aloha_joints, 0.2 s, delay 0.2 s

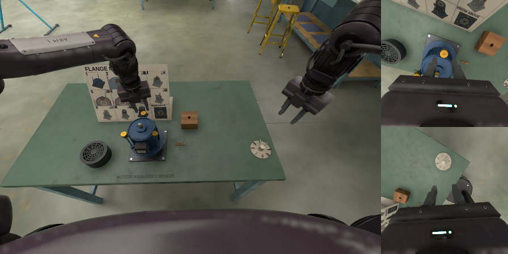R joints 144 59 -143 110 -79 22 9, 439 -348 1080, 0 0 -100, -85 -52 0, 38. L joints 106 29 -118 79 -73 17 -28, 569 193 993, 0 0 -100, 23 -97 0, 37. Torso joints 781. Base. Camera 128 -4 1480, 57 -2 -82, -3 -100 0
[1.849, 0.511, -2.052, 1.371, -1.274, 0.304, -0.489, 0.33, 2.520, 1.038, -2.493, 1.920, -1.376, 0.380, 0.156, 0.34, 0.781, 0.000, 0.000, 0.000]

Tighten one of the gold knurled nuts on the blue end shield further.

[1.778, 0.500, -2.045, 1.312, -1.242, 0.265, -0.383, 0.33, 2.522, 1.038, -2.493, 1.920, -1.377, 0.380, 0.155, 0.34, 0.781, 0.000, 0.000, 0.000]
